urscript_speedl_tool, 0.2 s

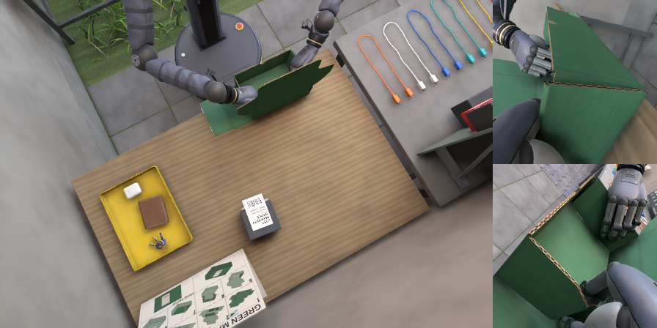R 3 1155 421, 12 98 -17, 89 -3 46, 0, tips 19 42 123, 22 54 125, 5 52 124, -13 50 121, -27 50 109. L 215 1142 515, 20 77 -61, 89 12 45, 16, tips 15 -33 123, 22 -64 125, 4 -64 124, -13 -63 121, -27 -63 109. Base. Camera 1174, 0 99 15, 100 0 0

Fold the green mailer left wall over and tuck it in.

speedl(in_tool([0.000, 0.000, 0.000, 0.00, 0.00, 0.00]), a=5) # right
rq_move(255) # right
set_thumb([0.000, 0.000, 0.000]) # right
set_index([0.000, 0.000, 0.000]) # right
set_middle([0.000, 0.000, 0.000]) # right
set_ring([0.000, 0.000, 0.000]) # right
set_little([0.000, 0.000, 0.000]) # right
speedl(in_tool([0.019, 0.009, 0.012, -0.28, 0.55, 0.30]), a=5) # left
rq_move(208) # left
set_thumb([-0.014, 0.068, 0.017]) # left
set_index([0.008, -0.052, 0.011]) # left
set_middle([0.000, -0.026, 0.005]) # left
set_ring([0.002, -0.015, 0.000]) # left
set_little([0.000, -0.008, 0.000]) # left
set_base([0.000, 0.000, 0.00])
